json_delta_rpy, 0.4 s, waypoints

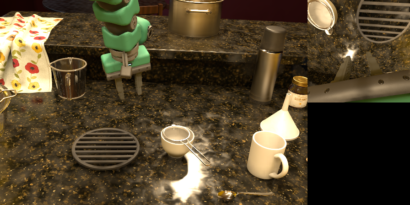R 579 -235 1066, 26 -8 -96, -33 93 -17, 37. Camera -189 -297 1461, 88 0 -48, 2 -100 4

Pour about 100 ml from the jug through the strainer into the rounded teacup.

{"arm": {"position": {"x": 59.7, "y": 82.0, "z": 10.2}, "rotation": {"roll": 5.2, "pitch": -3.8, "yaw": -3.9}}}
